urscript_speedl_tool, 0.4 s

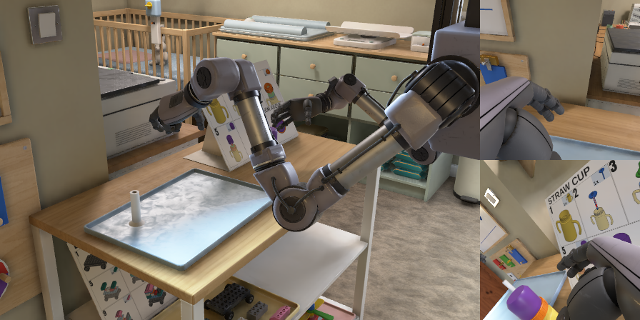R 161 478 1515, -37 28 -89, -92 -1 38, 95, tips 15 -8 124, 26 102 125, 5 102 126, -16 103 122, -39 98 105. L -140 390 1184, 5 82 57, 100 0 -10, 81, tips 15 1 124, 25 -94 126, 5 -95 126, -11 -40 66, -27 -37 60. Base. Camera 631, 0 38 93, 100 -1 0

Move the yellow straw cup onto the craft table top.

halt
